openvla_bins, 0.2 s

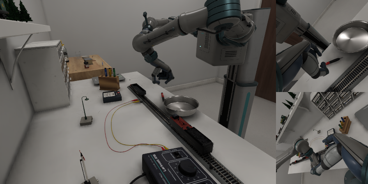R 48 -286 901, 35 52 -78, -81 58 3, 93, tips 15 -10 122, 21 103 119, 4 105 123, -13 105 119, -28 101 98. L 119 -37 811, -4 92 39, -98 3 -17, 9, tips 18 -28 104, 18 -67 105, 6 -37 87, -9 -31 78, -18 -32 70. Camera 364, -5 -92 -38

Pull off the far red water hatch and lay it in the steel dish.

128 128 128 128 128 128 255 128 128 128 128 128 128 128 128 128 128 128 128 128 128 128 131 128 144 127 154 128 26 128 128 128 128 128 128 128 128 128 128 128 128 128 128 128
